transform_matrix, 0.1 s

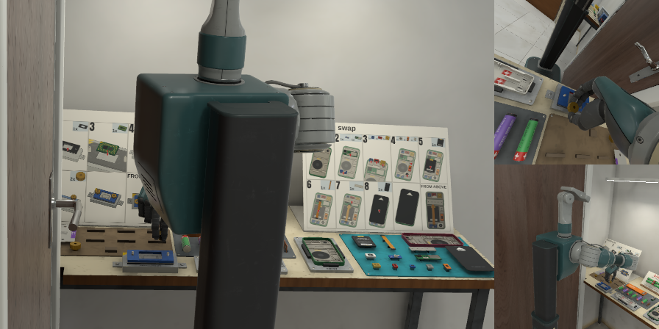R 532 -73 64, -3 2 -100, -90 44 4, 17, tips 15 29 124, 24 62 125, 6 60 125, -10 41 57, -22 42 51. Base. Camera -1098 444 768, 88 -39 -29, -38 -92 9
matrix: -0.436 -0.899 -0.033 0.532 -0.900 0.436 0.018 -0.073 -0.002 0.037 -0.999 0.064; gripper: 0.017; thumb: 0.015 0.029 0.124; index: 0.024 0.062 0.125; middle: 0.006 0.060 0.125; ring: -0.010 0.041 0.057; little: -0.022 0.042 0.051
base: 0.000 0.000 0.000

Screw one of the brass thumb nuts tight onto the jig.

matrix: -0.067 -0.997 -0.040 0.519 -0.998 0.068 -0.003 -0.075 0.005 0.040 -0.999 0.065; gripper: 0.002; thumb: 0.016 0.042 0.120; index: 0.023 0.056 0.123; middle: 0.006 0.054 0.123; ring: -0.010 0.043 0.056; little: -0.021 0.042 0.051
